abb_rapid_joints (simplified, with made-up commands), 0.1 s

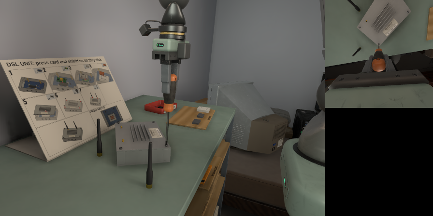R joints 3 10 23 112 -5 59 27, 445 127 216, -1 0 -100, -10 -100 0, 31. Torso joints 476. Base. Camera 228 651 322, 39 -88 -28, -91 -42 4
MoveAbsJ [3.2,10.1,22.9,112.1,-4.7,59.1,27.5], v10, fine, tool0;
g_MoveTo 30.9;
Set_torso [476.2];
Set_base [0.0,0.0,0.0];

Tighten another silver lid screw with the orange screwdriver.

MoveAbsJ [-0.1,10.3,19.2,112.1,-3.8,58.7,55.6], v150, fine, tool0;
g_MoveTo 21.8;
